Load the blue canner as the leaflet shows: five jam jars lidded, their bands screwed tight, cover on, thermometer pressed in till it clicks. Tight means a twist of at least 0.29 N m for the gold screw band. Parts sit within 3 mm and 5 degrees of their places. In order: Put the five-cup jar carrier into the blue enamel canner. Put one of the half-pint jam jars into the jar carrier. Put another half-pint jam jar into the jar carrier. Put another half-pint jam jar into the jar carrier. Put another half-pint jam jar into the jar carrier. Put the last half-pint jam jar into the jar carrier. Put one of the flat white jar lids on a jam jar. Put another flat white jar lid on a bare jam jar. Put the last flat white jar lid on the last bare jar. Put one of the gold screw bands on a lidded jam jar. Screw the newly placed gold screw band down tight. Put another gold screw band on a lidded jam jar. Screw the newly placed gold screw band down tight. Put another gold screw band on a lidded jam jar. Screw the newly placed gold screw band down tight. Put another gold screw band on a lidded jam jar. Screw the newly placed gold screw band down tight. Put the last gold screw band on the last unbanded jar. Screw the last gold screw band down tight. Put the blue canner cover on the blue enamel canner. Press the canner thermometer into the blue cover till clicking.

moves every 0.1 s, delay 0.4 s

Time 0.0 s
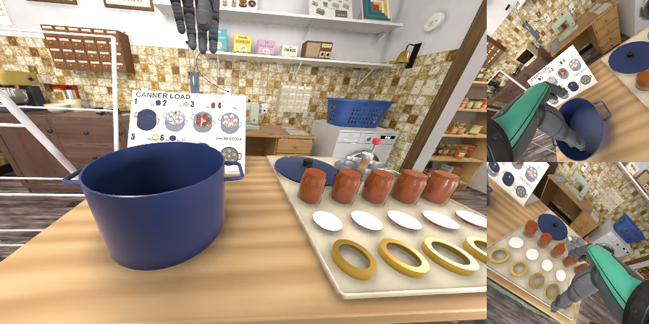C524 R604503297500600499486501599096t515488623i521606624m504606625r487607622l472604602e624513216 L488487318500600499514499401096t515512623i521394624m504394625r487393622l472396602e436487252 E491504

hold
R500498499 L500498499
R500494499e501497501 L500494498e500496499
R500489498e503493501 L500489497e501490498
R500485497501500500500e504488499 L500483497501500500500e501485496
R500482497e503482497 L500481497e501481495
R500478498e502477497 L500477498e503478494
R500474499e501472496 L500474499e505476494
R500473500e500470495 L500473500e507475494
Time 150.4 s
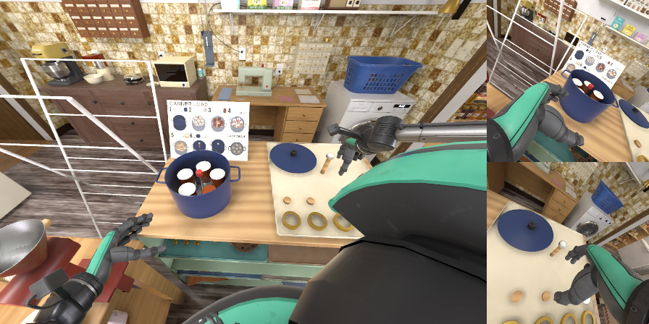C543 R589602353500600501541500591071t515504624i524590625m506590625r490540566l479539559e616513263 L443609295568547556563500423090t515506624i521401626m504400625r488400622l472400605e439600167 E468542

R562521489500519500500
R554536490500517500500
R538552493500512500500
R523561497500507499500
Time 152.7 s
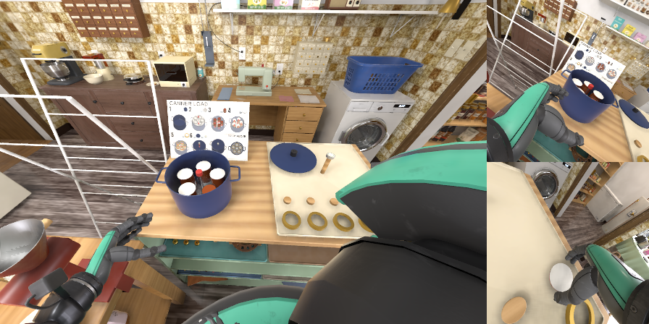C543 R647644342500600500585500552071t515504624i524590625m506590625r490540566l479539559e618530275 L443609295568547556563500423090t515506624i521401626m504400625r488400622l472400605e439600167 E468542

Rt500503500i500497500m500497500
Rt500505500i500495500m500495500
Rm500495500
Rt500504500i500495500m500495500
Rt500504500i500495500m500496500
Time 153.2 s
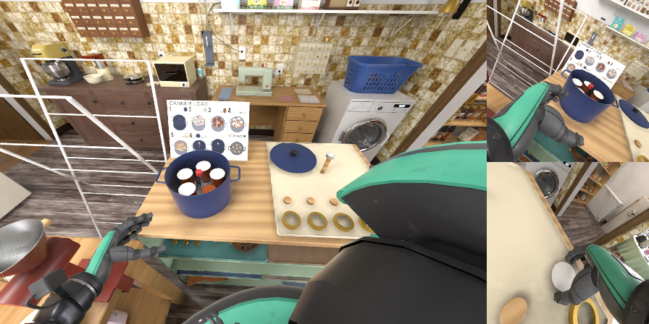C543 R647646342500600500585500552071t515504624i524590625m506590625r490540566l479539559e618532277 L443609295568547556563500423090t515506624i521401626m504400625r488400622l472400605e439600167 E468542

Rt500501500i500499500m500499500
Rt500503500i499499500m500499500r500500498l500500499
Rt500504500m500499500r500500497l500500498
Ri500498500m500498500
Rr500500497l500500498
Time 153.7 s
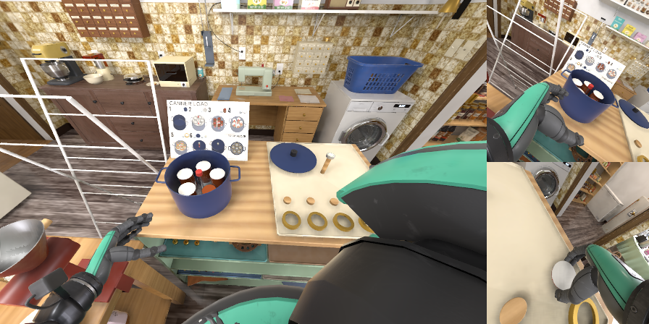C543 R647646342500600500585500552059t515509624i524583625m506583625r490540566l479539559e618532277 L443609295568547556563500423090t515506624i521401626m504400625r488400622l472400605e438600166 E468542

hold
R500498500
R500491500r500501499
R500480499
R500466499
R500454499
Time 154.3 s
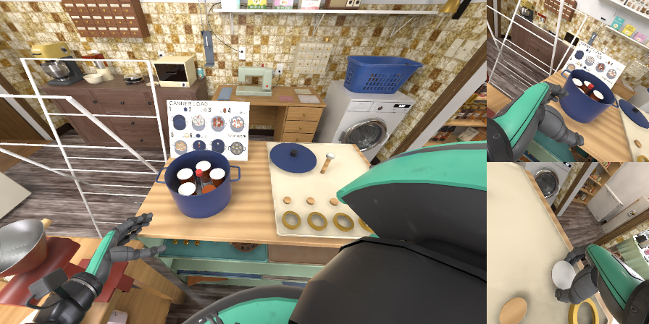C543 R647646342500600500585500552059t515509624i524584625m506583625r490540563l479539557e618532277 L443609295568547556563500423090t515506624i521401626m504400625r488400622l472400605e438600166 E468542

R499443500
R495436500500497500500e496468469
R480437504500490500500e494469470
R463445509499481501500e492472474
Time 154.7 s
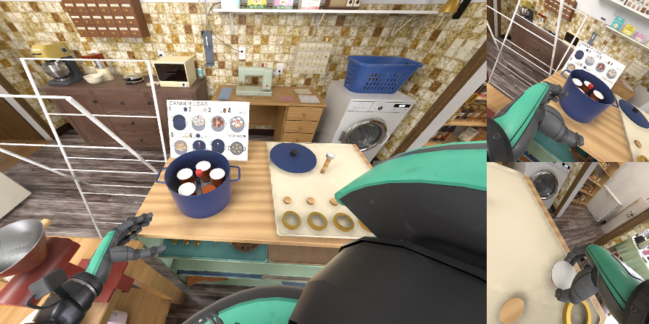C543 R647641342500600500585500552059t515509624i524584625m506583625r490541561l478539556e618528272 L443609295568547556563500423090t515506624i521401626m504400625r488400622l472400605e438600166 E468542

R447460513499472501500
R438475516499467500500
R432487518500464500500
R430495518500463501500
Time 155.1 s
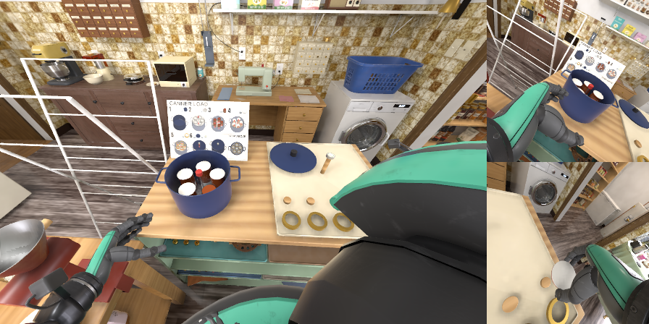C543 R644615343501600501582499557059t515509624i524584625m506583625r490541561l478539556e617516260 L443609295568547556563500423090t515506624i521401626m504400625r488400622l472400605e438600167 E468542

R429498517500463501500
R429500515500463501500
R428501513500462501500
R427501510500462500500
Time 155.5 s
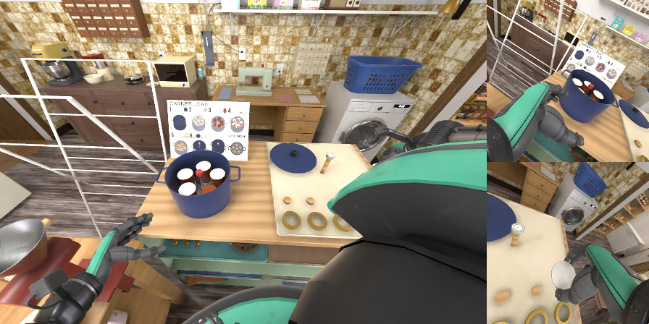C543 R621603349501600500551500586059t515509624i524584625m506583625r490541561l478539556e614508256 L443609295568547556563500423090t515506624i521401626m504400625r488400622l472400605e439600167 E468542

R427501506500461500500e494496531
R427501503500461501500e496503530
R427500501500462501500e501517528
R427501500500462501500
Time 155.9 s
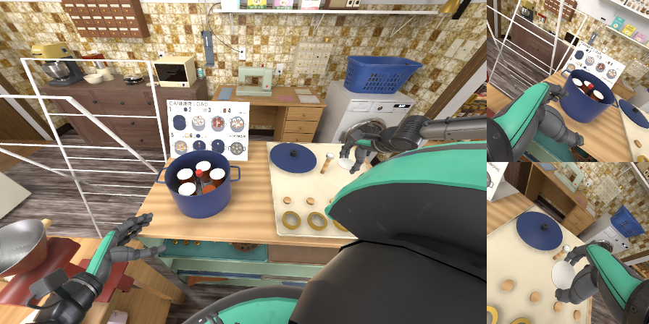C543 R592602355501600500502500600059t515509624i524584625m506583625r490541561l478539556e613506264 L443609295568547556563500423090t515506624i521401626m504400625r488400622l472400605e438600167 E468542

R427500498500462501500
R427500496500462501500
R428500494500462501500
R428500493500462500500
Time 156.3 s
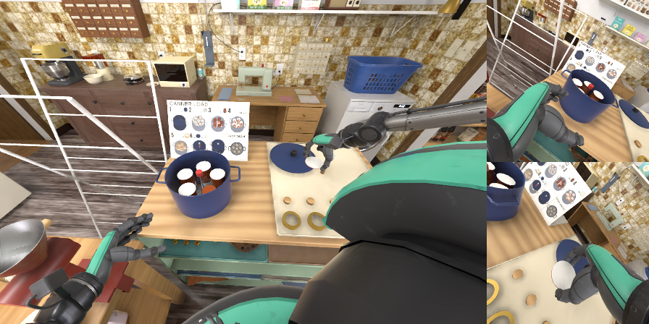C543 R563602356501600500450501587059t515509624i524584625m506583625r490541561l478539556e611507276 L443609295568547556563500423090t515506624i521401626m504400625r488400622l472400605e439600166 E468542

R428500491500462500500
R429500490500462500500
R429500490500463500500
R429500488500463500500e441551545
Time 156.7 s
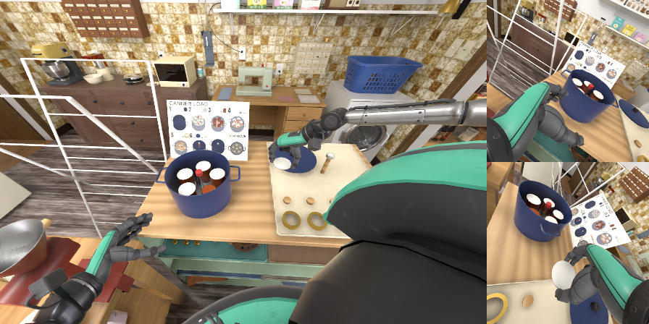C543 R537602355500600500416500555059t515509624i524584625m506583625r490541561l478539556e611524291 L443609295568547556563500423090t515506624i521401626m504400625r488400622l472400605e438600167 E468542

R429500487500463501500
R430500486500463500500
R436500486500467500500
R444499488501471500500
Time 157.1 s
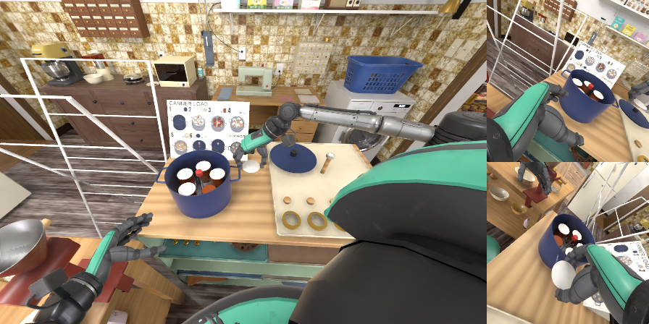C543 R505603351500600500400500497059t515509624i524584625m506583625r490541561l478539556e598548310 L443609295568547556563500423090t515506624i521401626m504400625r488400622l472400605e439600166 E468542

R459500491501479500500
R473500494500486500500
R488499497500493501500
R496499499
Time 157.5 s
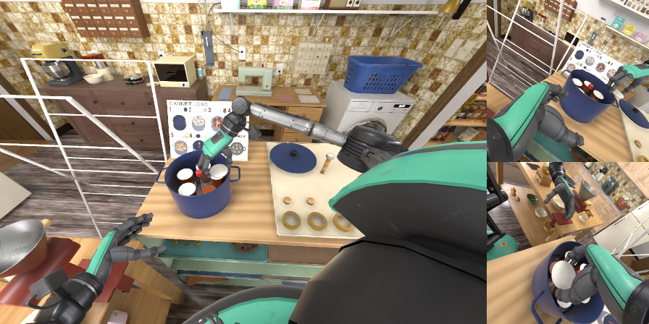C543 R477603346500600499414500448059t515509624i524584625m506583625r490541561l478539556e569562324 L443609295568547556563500423090t515506624i521401626m504400625r488400622l472400605e439600166 E468542

hold
hold
hold
hold
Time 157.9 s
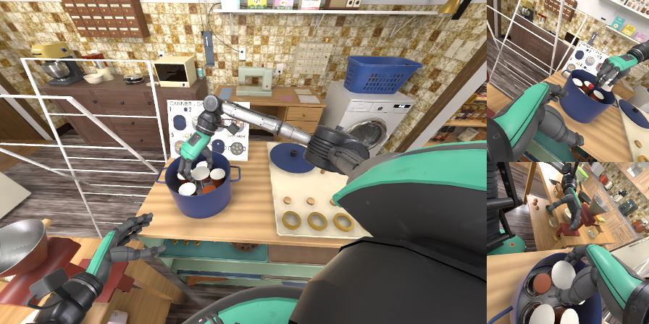C543 R464603344500600500428500430059t515509624i524584625m506583625r490541561l478539556e553563327 L443609295568547556563500423090t515506624i521401626m504400625r488400622l472400605e439600167 E468542

hold
hold
R501500500500500499500
R501502500
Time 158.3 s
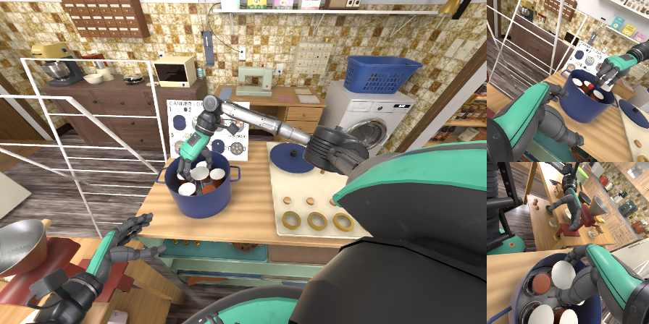C543 R464603344499600500429499430059t515509624i524584625m506583625r490541561l478539556e553563327 L443609295568547556563500423090t515506624i521401626m504400625r488400622l472400605e439600166 E468542

R503510500
R507521500
R512534501e511508495
R513542501
R509539501t501504500i499498500l500501499
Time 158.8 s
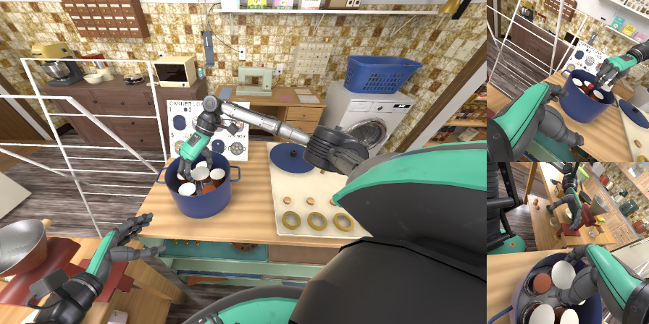C543 R464603344500600500428500430059t515509624i524584625m506583625r490541561l478539556e553563327 L443609295568547556563500423090t515506624i521401626m504400625r488400622l472400605e438600166 E468542

R504531500
R500519500
R500512500t501503500
R500505500t500501500i500499500m500499500
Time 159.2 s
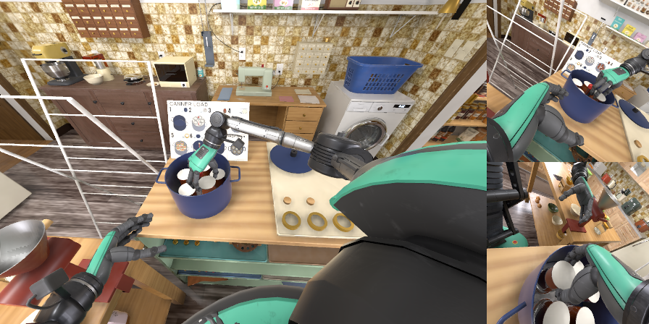C543 R469618344500600500428500430059t515509624i524584625m506583625r490541561l478539556e556567325 L443609295568547556563500423090t515506624i521401626m504400625r488400622l472400605e438600166 E468542

Rt500499500i500501500m500501500
Rt499498500i500502500m500502500
Rt500498500i500502500m500503500
R500500500t500497500i500503500m500503500
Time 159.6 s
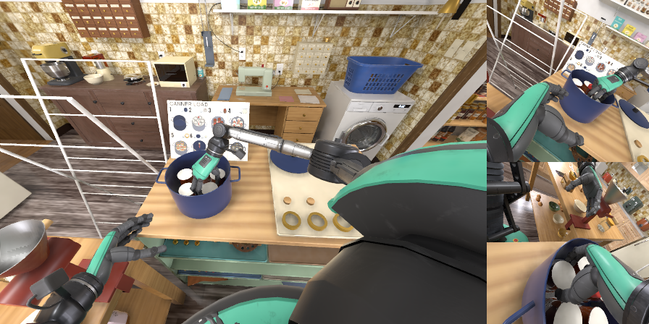C543 R469626344500600500428500430059t516509624i523584625m506583625r490541561l478540555e556570324 L443609295568547556563500423090t515506624i521401626m504400625r488400622l472400605e439600166 E468542

Rt500497500i500503500m500504500r500500501l500500501
Rr500500502l500499502
Rl501499503
Rr500500502
